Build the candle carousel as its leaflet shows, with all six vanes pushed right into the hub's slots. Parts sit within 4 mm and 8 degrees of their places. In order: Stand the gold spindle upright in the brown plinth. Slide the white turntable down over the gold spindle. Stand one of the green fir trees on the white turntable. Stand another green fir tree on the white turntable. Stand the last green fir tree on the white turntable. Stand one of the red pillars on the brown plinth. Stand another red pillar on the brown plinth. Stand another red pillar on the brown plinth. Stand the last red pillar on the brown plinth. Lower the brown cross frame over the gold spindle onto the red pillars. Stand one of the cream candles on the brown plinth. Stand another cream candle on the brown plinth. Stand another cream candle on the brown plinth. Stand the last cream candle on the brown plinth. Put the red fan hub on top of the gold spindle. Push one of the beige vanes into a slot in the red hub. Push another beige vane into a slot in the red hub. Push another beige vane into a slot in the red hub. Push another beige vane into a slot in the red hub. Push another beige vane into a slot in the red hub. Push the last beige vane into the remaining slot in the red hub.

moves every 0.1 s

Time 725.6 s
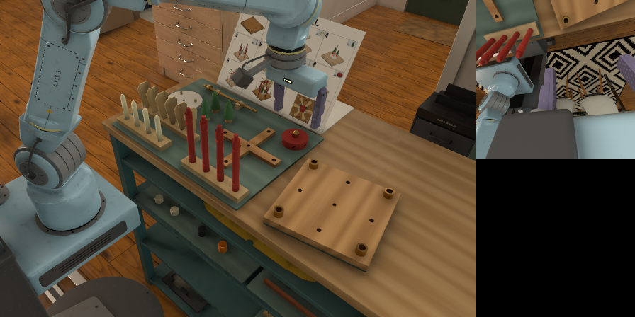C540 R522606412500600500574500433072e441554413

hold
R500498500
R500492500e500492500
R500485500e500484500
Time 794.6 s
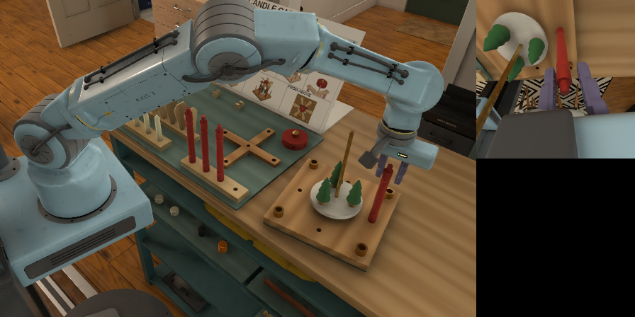C540 R575637401500600500584500446026e498563390

R498465501
R492469501e489484499
R481480502
R468490503500501500500
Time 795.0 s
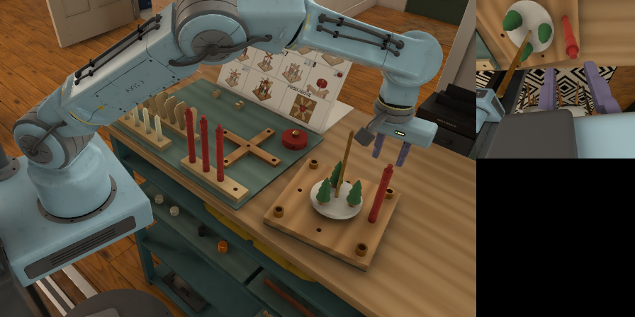C540 R571626402500600500584500446034e493555390

R456495506500503500500
R448497509500504500500
R448500513500505500500
R450501518500506500500
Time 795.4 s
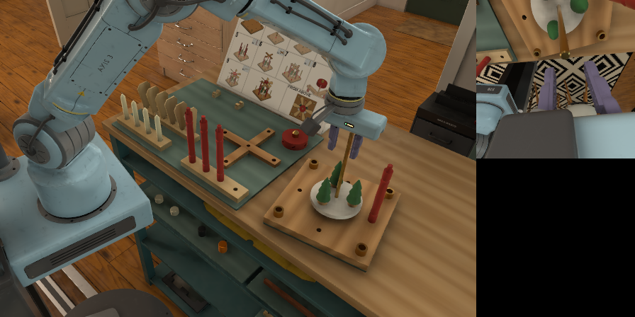C540 R547625407500600500580500441034e477540390

R453500524501506500500
R452500527501505500500
R453499526500504501500e471480512
R453499525500503501500e471482512
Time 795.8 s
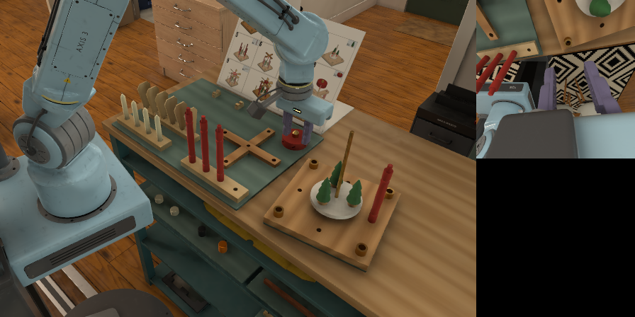C540 R526625419500600500576500435034e464530396

R453499523500502500500e469483513
R451499522500502500500
R450499521
R452501520
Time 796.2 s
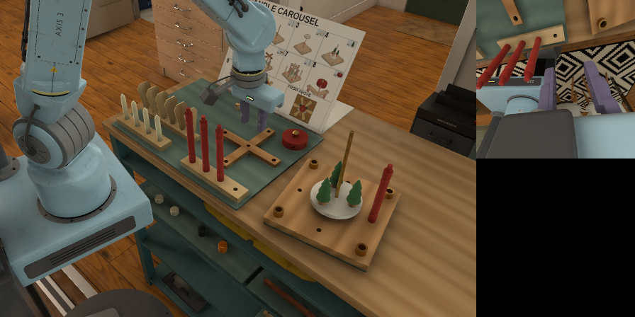C540 R505625429501600500574500433034e449522402

R454504518
R463505513
R476506509500501501500
R487506505
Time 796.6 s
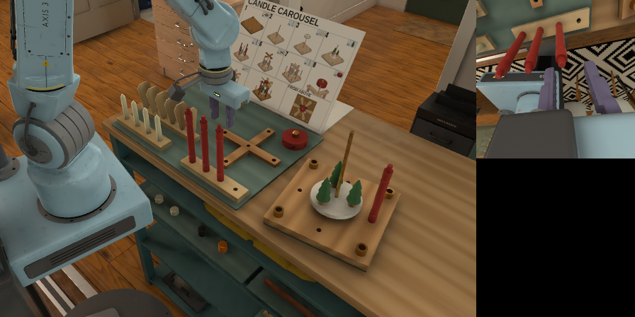C540 R490627434500600500574500432034e439519407

hold
hold
hold
R500500500
R500505500
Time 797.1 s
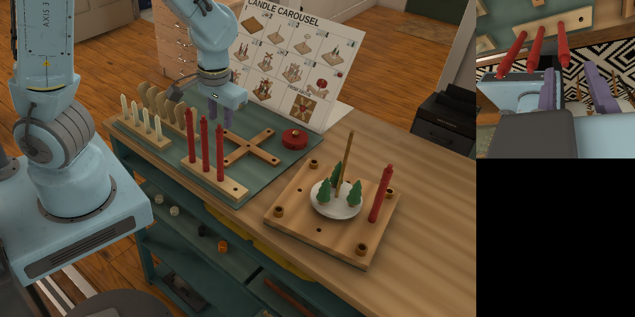C540 R490628434500600500574500432034e439519407

R500514500
R500523500500499500500
R500528500
R501525500
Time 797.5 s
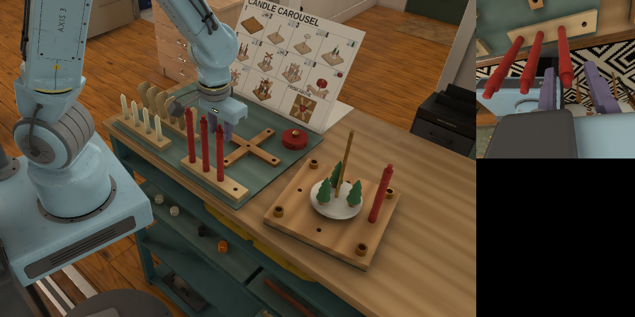C540 R490637434500600500574500433034e448522406

R502517498
R502510498
R501504499
hold
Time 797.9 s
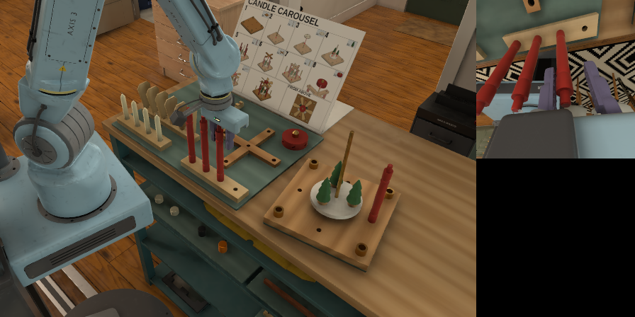C540 R491642434500600500574500433034e453524407

hold
R500500500500500499466
R500500500
hold
hold
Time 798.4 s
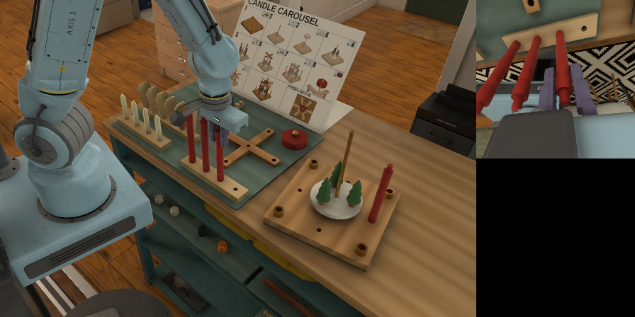C540 R491642434501600500574500433018e453524407

hold
hold
R500499500
R500494500
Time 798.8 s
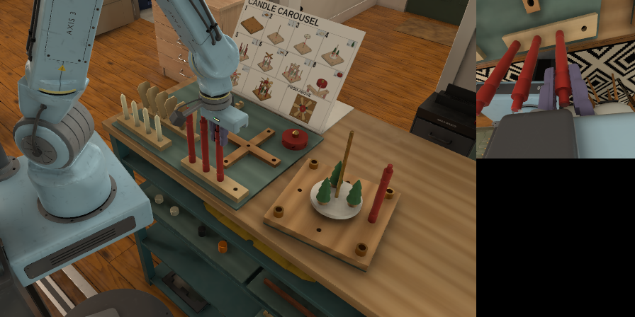C540 R491642434501600500574500433016e452523407

R500489500
R500485500
R500483500
R500486500
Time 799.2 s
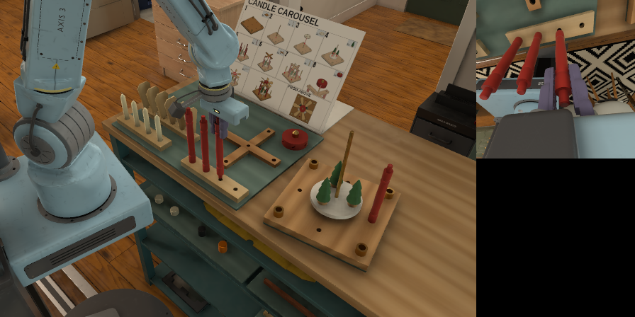C540 R491636433501600500574500433016e446521406

R500491500
R500496500
R500498500
hold
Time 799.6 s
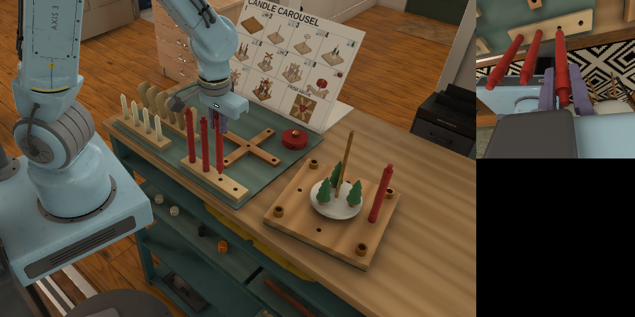C540 R491633433501600500574500433016e444520407

hold
R508499501
R518498502
R531497501500501500500
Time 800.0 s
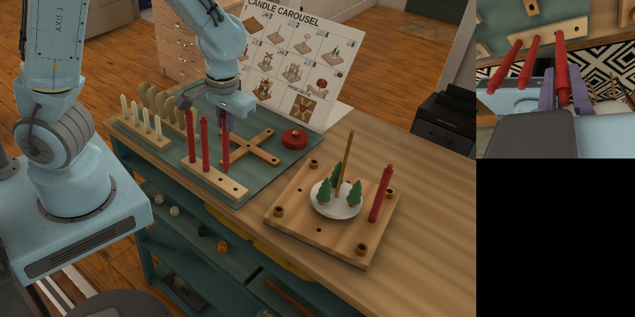C540 R494633434501600500574500433016e446521406

R540497499500502500500e529511491
R546498500500502500500
R549499501500503500500
R550499504500503500500
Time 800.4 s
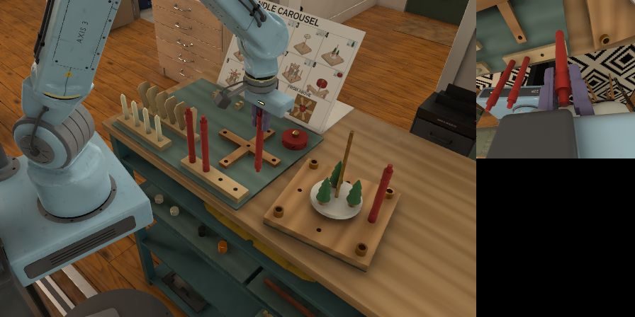C540 R514631434500600500572500430016e460527403

R549500505500503500500
R549500506
R548501505500502500500
R549501503
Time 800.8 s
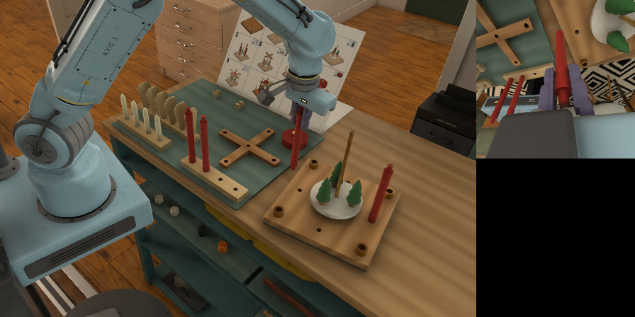C540 R538631436499600500569501428016e475536404

R549502500500501499500
R548503497500501499500
R548504495
R544506493500501500500
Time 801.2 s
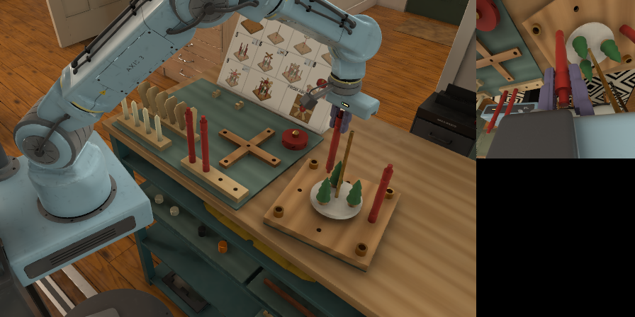C540 R559633434500600501568501427016e488548405

R538508492
R526509494
R514508497
R505504498
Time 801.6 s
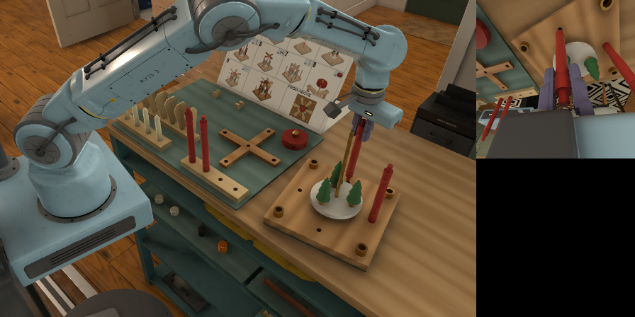C540 R569636432500600501568501426016e497558406

R501501499
R500500500
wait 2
R500501500
R500503500
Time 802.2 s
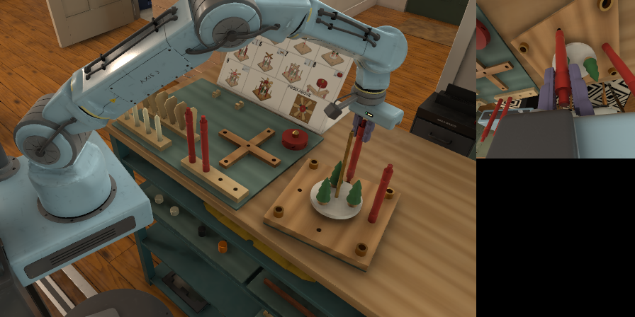C540 R569636432500600501568501426016e497558406

R500504500
R500505500
R500506500
R500508500
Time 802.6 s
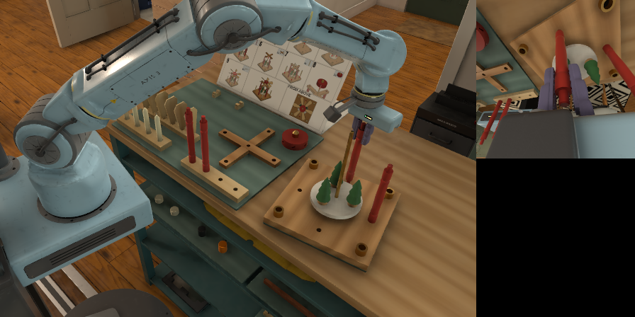C540 R569639432500600501568501426016e497559406

R500508500
R500508500e502504496
R500505500
hold
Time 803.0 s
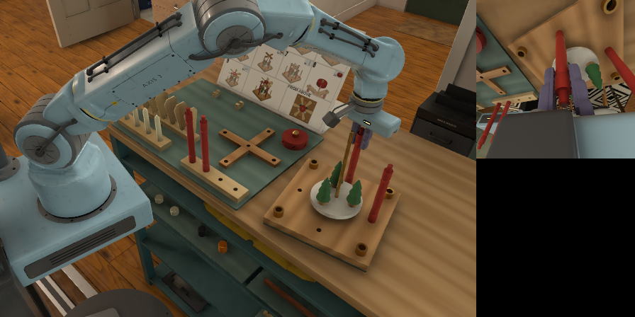C540 R569641432500600501568501426016e498560405

hold
R500502501500500500510
hold
hold
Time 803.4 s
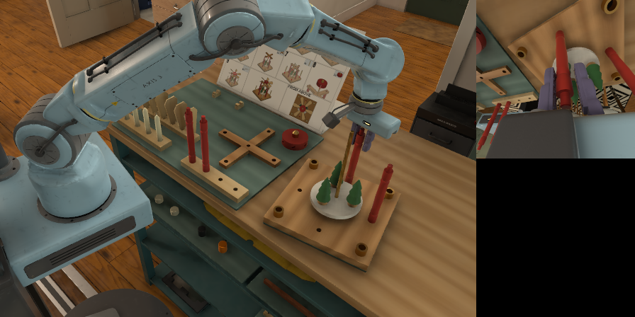C540 R569642432500600501567501426023e498561405

R500499500
R500497500
R499489501
R498479502500500500508
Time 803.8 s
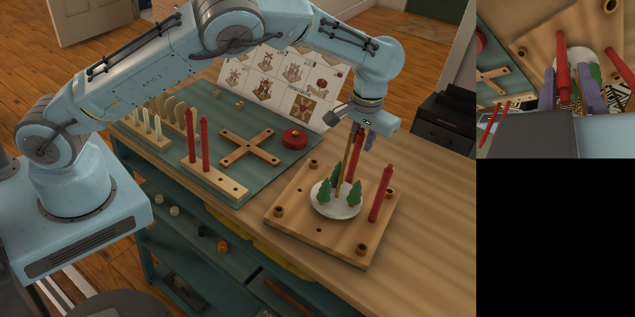C540 R569640432500600501568501426026e498560405

R498469501
R497466500
R489474501500501501500
R478485503499501501500
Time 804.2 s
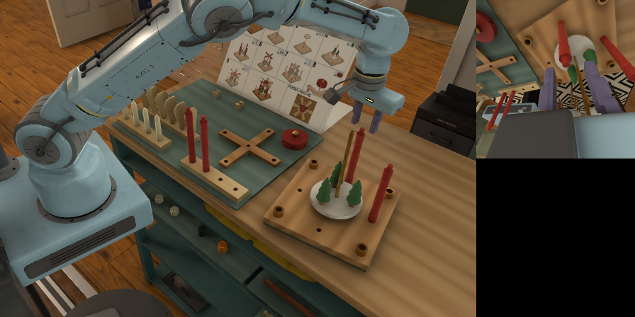C540 R567628432500600501567501426034e493553406

R465493504498502502500
R455495505498503503500
R449497505498504503500
R448499505497505504500
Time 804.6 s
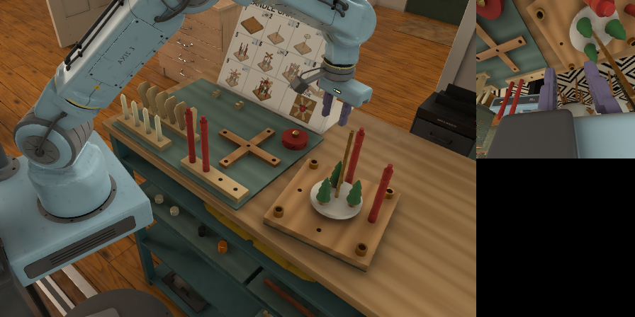C540 R548625435496600498564501423034e482541406

R447501506496506505500
R448502507495507506500e476482505
R449501507496506505500e476484504
R450500508497504504500e474483505
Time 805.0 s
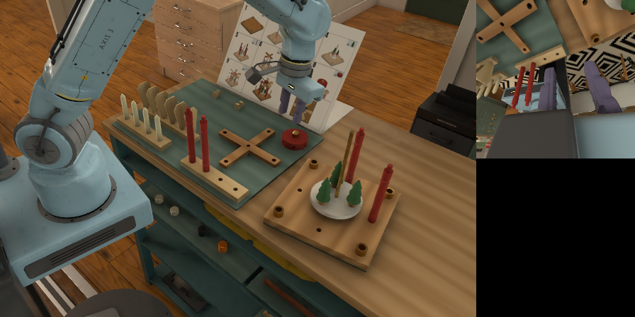C540 R525626438489599493556500417034e470533408

R448499509498503503500
R450498508
R449499507
R449500507
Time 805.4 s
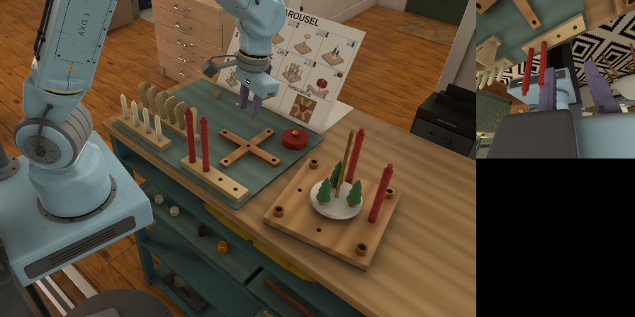C540 R506625441486599491554500416034e456525411

R452503506
R458504505
R470505503
R481506502
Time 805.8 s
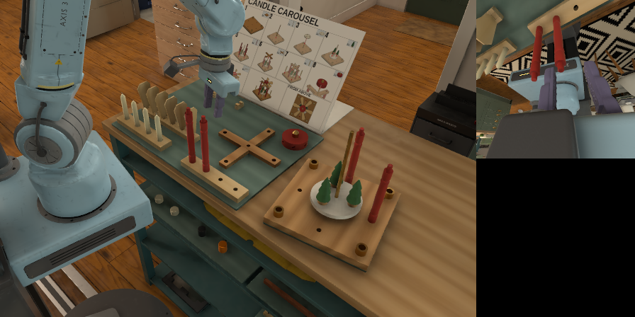C540 R485627444486599491554500416034e445521413

R492504501
R498501500
hold
hold
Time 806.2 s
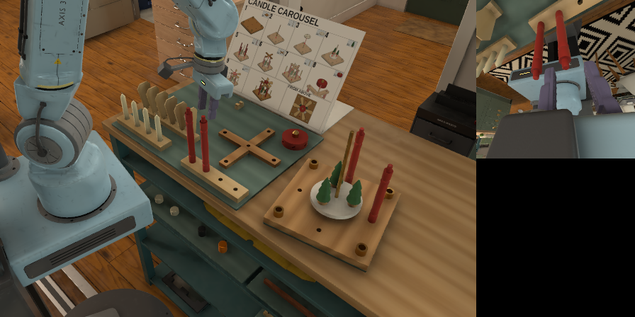C540 R483628444486599491554500416034e444520413

R499509499
R498519498
R497525497
R496527497
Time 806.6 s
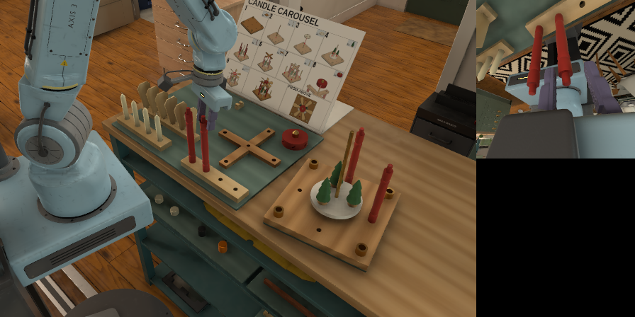C540 R481637443486599491554500416034e449522413

R497522497499501500500
R500513496
R500506497500500500500
hold
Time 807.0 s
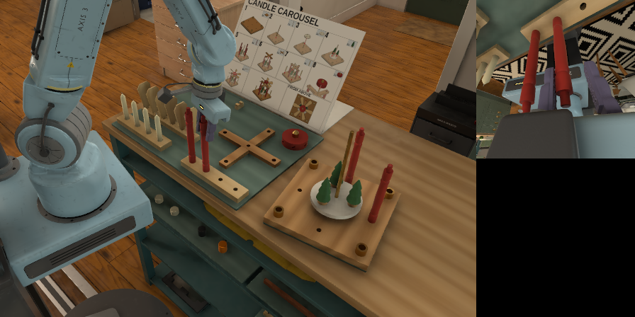C540 R481642442485598491554500416034e455525414

hold
R500500501500500500466
hold
hold
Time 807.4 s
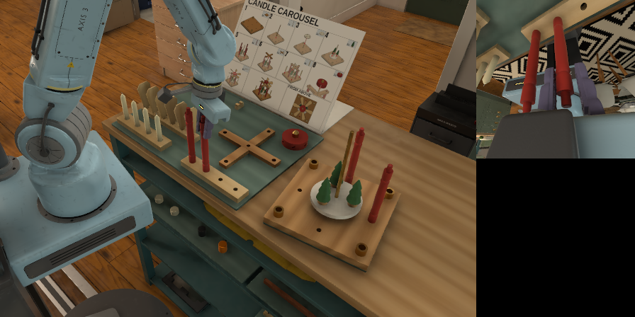C540 R481642442485598491554500416023e455525414

hold
hold
hold
R500499500
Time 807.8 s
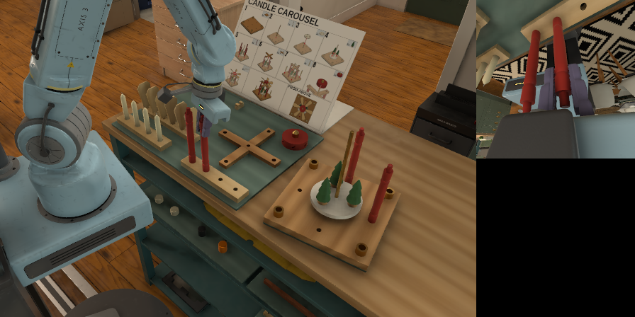C540 R481642442486598490554500416016e455525415

R500494500
R500489500
R500485500
R500483500
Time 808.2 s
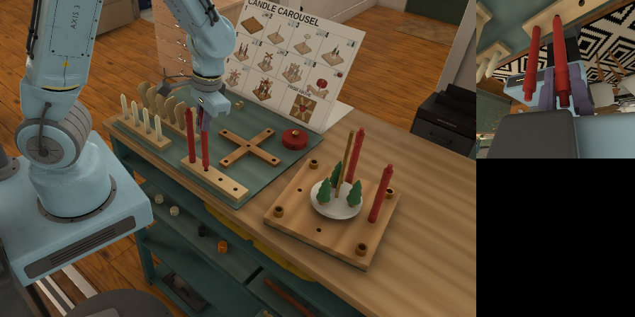C540 R481638442486598491554500416016e451523414

R500486500
R500491500
R501495500
hold
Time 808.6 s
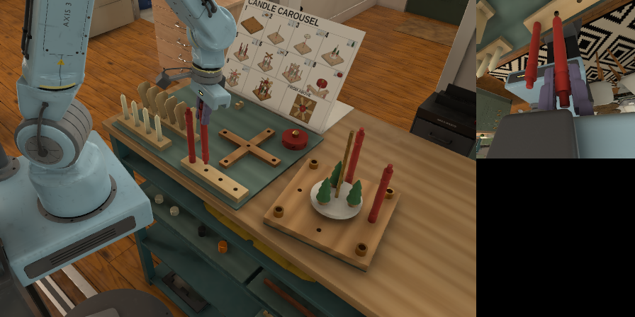C540 R481633442485598491554500416016e447521413

R500500500
hold
R501500499
R507500495
R515499490
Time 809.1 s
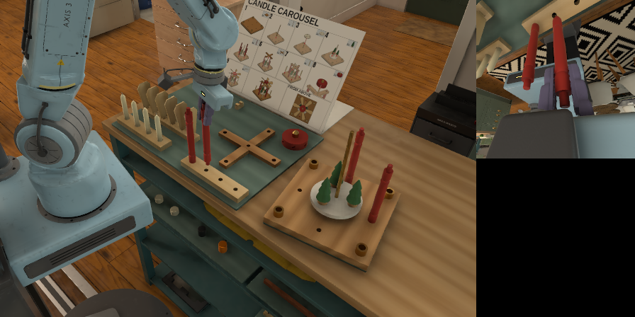C540 R483633440485598491554500416016e447521413

R526498482e512504489
R533497477500501500500
R539496474
R541494474500501500500
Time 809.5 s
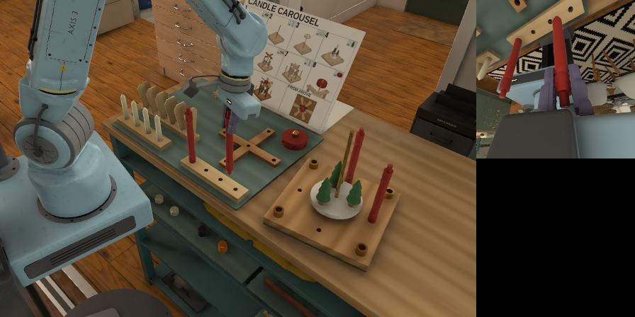C540 R496632432485598491553500415016e453524408

R542494474500502500500
R541494474500502500500
R540496474500502500500
R540498472500502499500
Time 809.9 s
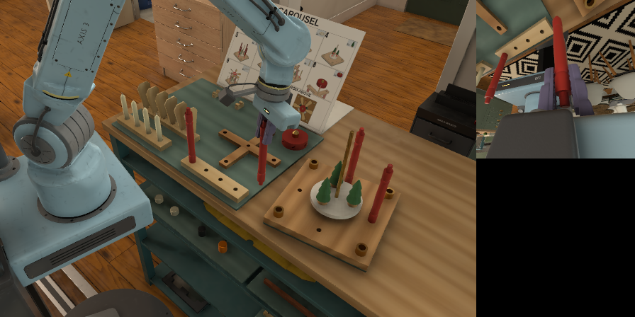C540 R514629420484598492550501414016e462528402

R539502470500502499500
R539504469499502500500e525517484
R539506470
R537507470500501500500
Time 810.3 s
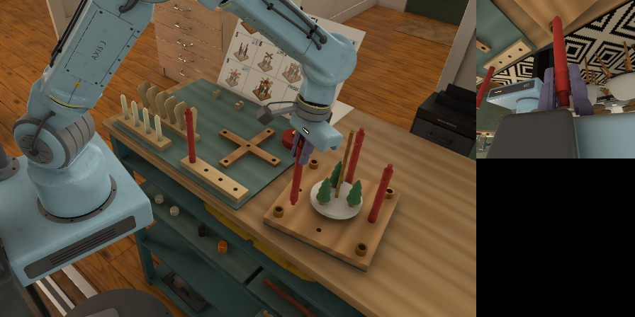C540 R532630406484598492548500412016e473536396

R533510472500501499500
R529512475500501499500
R520512483
R512510490500501500500
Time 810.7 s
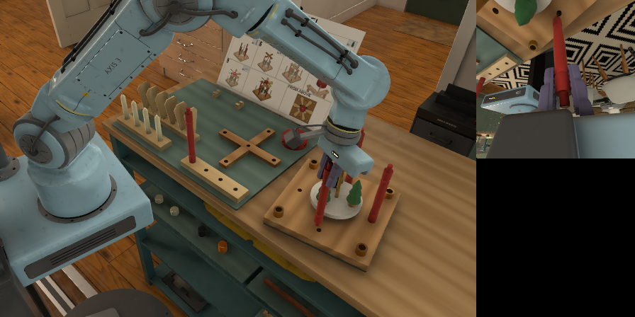C540 R545636395484598492547500412016e482544391

R505505496
hold
hold
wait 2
R500501500
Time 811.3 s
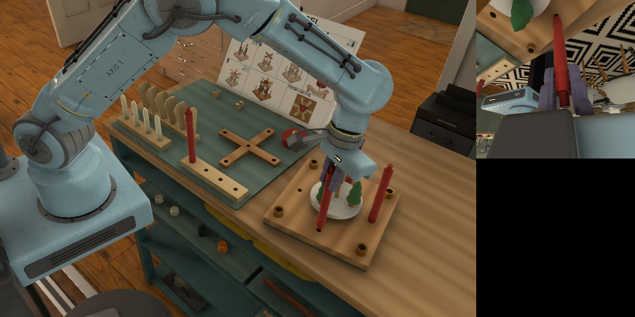C540 R545636394484598492546500411016e483545391

R500503500
R500504500
R500505501
R500506501
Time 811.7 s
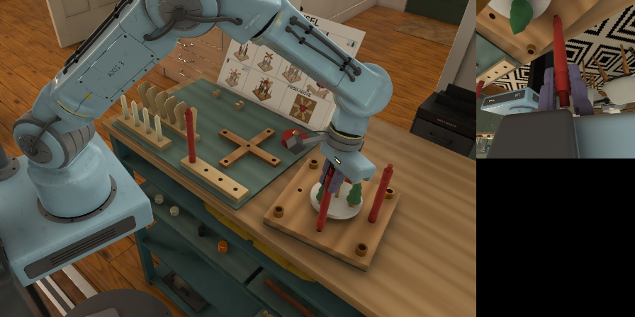C540 R545638394484598492546500411016e484546391

R500507500
R500508500
R499509500
hold
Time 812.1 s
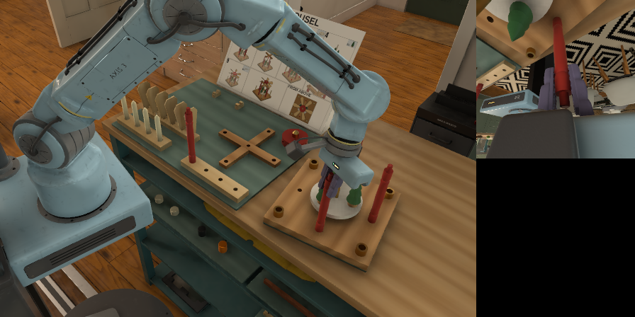C540 R545641395484598492546500411016e485547390

hold
R500501500
hold
R500501500500500500510
hold
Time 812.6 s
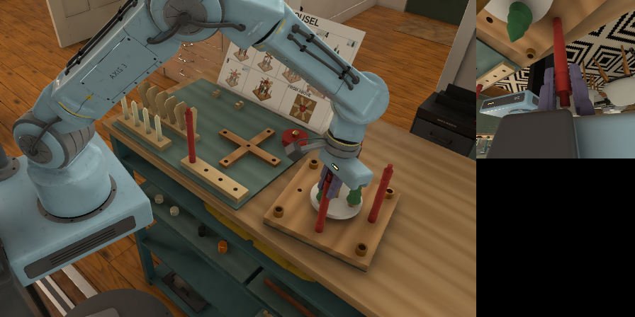C540 R545642395485598492546500411021e485547390

hold
hold
R501494501
R502483503
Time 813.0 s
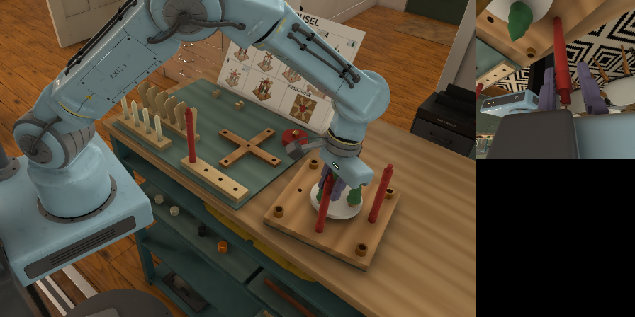C540 R545641395484598492546500411026e485547391

R502472505500500500508
R503466506
R498470509
R487481514500501500500e485487504
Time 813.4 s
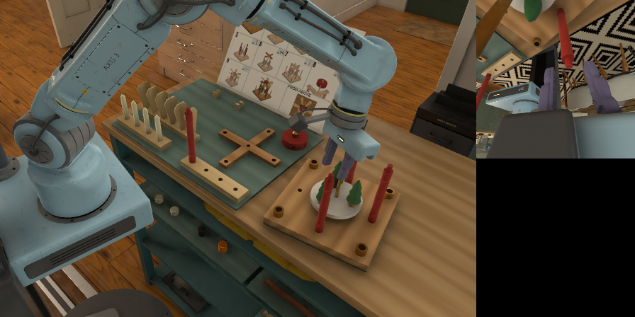C540 R545627398485599492546500411034e481542393

R475488521500502500500
R466491528500503500500
R461494534500503500500
R459497534500504500500
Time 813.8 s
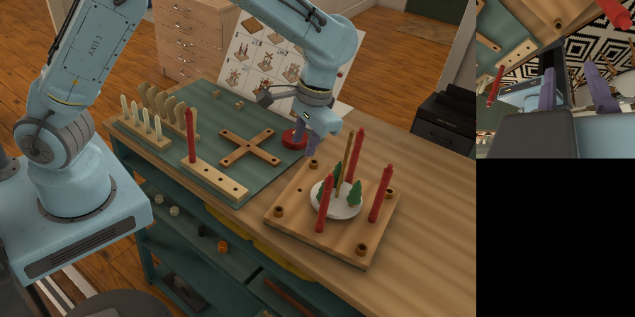C540 R530624411485599493542500409034e471534398

R458500534500506500500
R458504533500508500500
R458506532500507500500
R457504531501504501500
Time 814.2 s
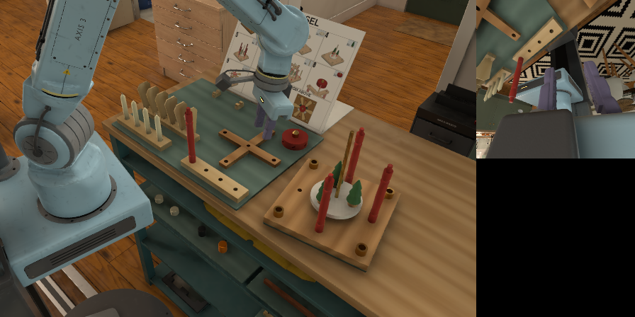C540 R511626426484599494533500405034e460527405

R456501531501502501500
R456500531500502500500
R457500531
R456500532e478492509
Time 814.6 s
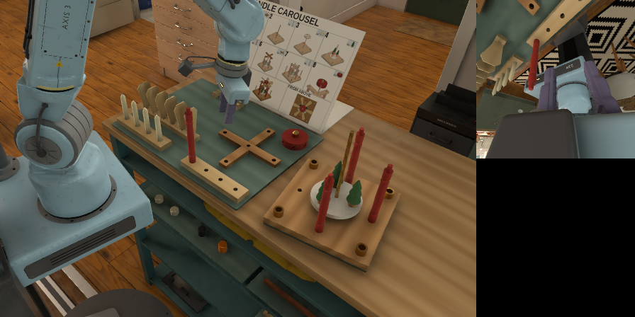C540 R492626440484599495530500405034e448522411

R458501530
R460503528
R468504523
R478505515
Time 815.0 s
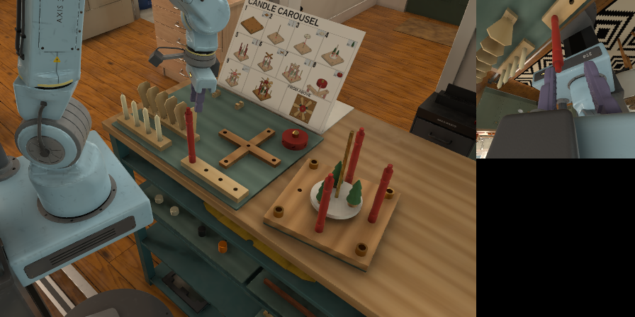C540 R476627451484599495531500405034e441520415

R489504508
R496501503
hold
hold
hold
